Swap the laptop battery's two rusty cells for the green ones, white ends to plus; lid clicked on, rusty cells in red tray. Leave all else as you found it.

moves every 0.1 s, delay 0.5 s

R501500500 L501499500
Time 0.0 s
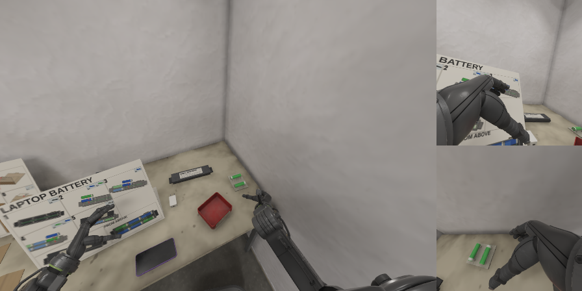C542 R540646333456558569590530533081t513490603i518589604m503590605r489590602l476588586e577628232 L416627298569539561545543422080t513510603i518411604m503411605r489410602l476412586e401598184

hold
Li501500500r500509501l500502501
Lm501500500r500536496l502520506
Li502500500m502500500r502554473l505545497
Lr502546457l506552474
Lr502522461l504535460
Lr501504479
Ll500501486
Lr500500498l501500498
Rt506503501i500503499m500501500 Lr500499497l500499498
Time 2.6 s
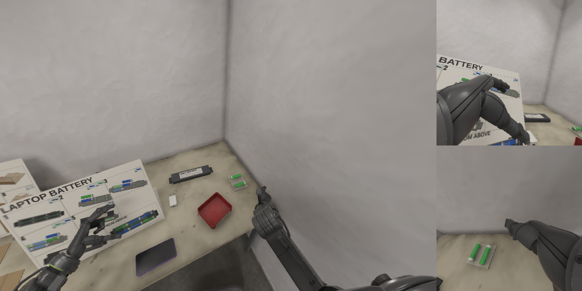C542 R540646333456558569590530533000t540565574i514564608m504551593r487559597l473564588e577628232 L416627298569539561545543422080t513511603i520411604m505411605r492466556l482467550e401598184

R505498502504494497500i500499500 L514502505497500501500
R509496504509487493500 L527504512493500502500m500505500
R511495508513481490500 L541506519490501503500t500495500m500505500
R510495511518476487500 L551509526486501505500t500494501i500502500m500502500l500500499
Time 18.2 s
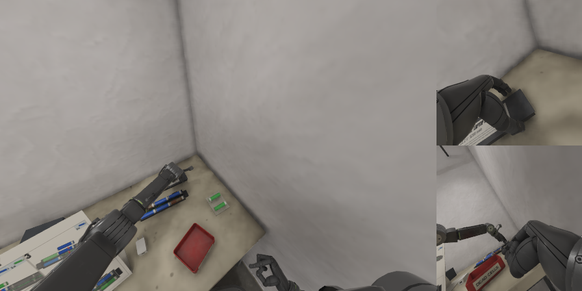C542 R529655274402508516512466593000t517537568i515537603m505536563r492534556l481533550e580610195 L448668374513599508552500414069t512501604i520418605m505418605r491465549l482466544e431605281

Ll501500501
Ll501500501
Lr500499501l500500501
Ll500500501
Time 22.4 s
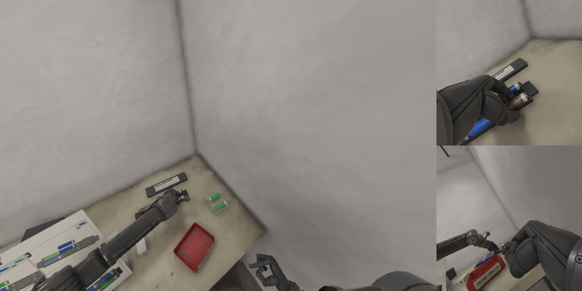C542 R529655274402508516512466593000t517537568i515537603m505536563r492534556l481533550e579610196 L450672340515598515551506414019t513475605i520443605m505443605r492466556l482467550e411617253

Lt501491496i500506498m500505498r500500497l501500498
Lt501486495i499508498m500507498
L500503500l501499498
L500500500t501489497r500500498l501500498
L500495500t500490496m499507497r500500498
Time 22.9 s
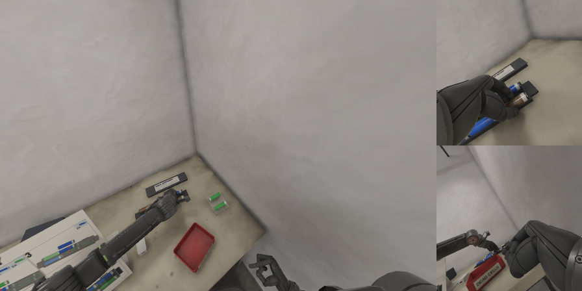C542 R529655274402508516512466593000t517537568i515537603m505536563r492534556l481533550e580610196 L450672340515598515551506414016t513472605i520443605m505443605r492466556l482467550e411617253

L500489500r500500498l500500498
L500483500r500500498l500500498
L501479498501501501500
L504475494503503501500t501488496m500507498r500500498l500500498e490493499
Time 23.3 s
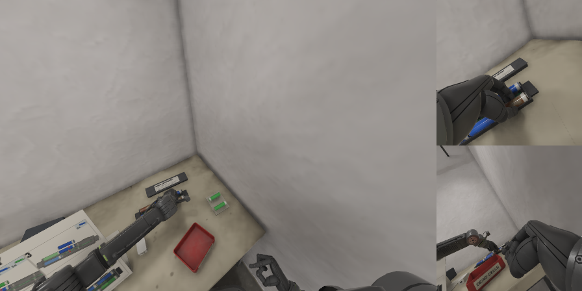C542 R529655274402508516512466593000t517537568i515537603m505536563r492534556l481533550e580610196 L450672340515598515551506414012t513469604i520444605m506444605r492466553l482467548e411617253

L509474486507509504500
L516474474512517507500
L523477463515524510500r500499498l500499499
L529479455516529510500
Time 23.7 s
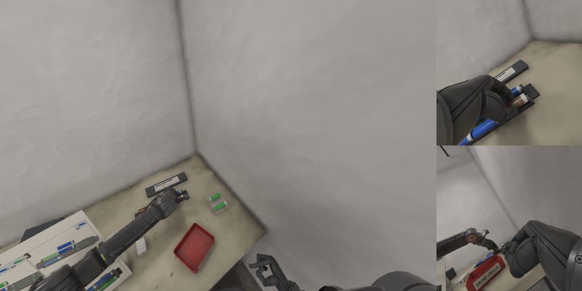C542 R529655274402508516512466593000t517537568i515537603m505536563r492534556l481533550e580610195 L450668340515598514550505414012t513470604i519445605m505444604r492466551l482467546e410616253

L532483450514532510500e476488473
L533487447511535509500e475485477
L534492445509536509500e477485479
L534497445509535507500r500499499l500499499e482487479
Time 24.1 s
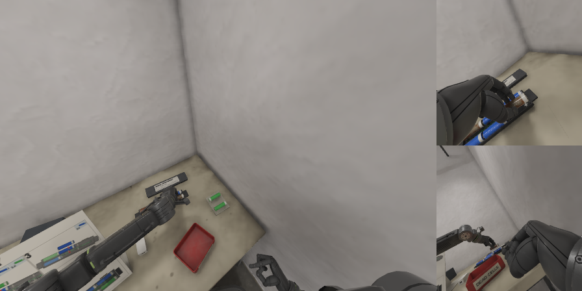C542 R529655274402508516512466593000t517537568i515537603m505536563r492534556l481533550e580610195 L455658333511597524535519408012t513470604i519445605m505445605r492466549l482467544e404614248

L534502445510533506500
L533506448510531504500
L529508455509526502500
L522508466508520501500
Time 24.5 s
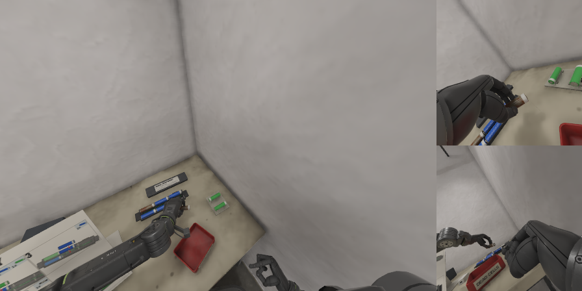C542 R529655274402508516512466593000t517537568i515537603m505536563r492534556l481533550e580610195 L465653317511594534495534406012t513470604i519445605m505445605r492466548l482466543e396610240

L514506477505512500500
L507504488503506500500
hold
L501500500500501500500
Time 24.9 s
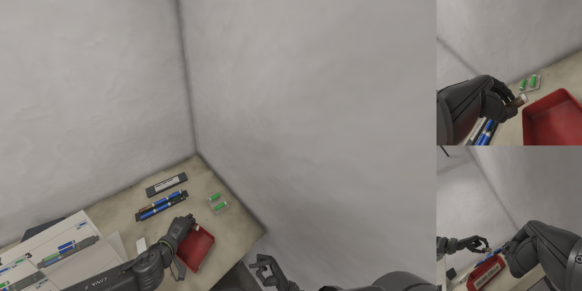C542 R529655274402508516512466593000t517537568i515537603m505536563r492534556l481533550e580610196 L476654302517591539464542417012t513470604i519445605m505445605r492465547l482465543e393608234

hold
hold
hold
L500506501500501500500
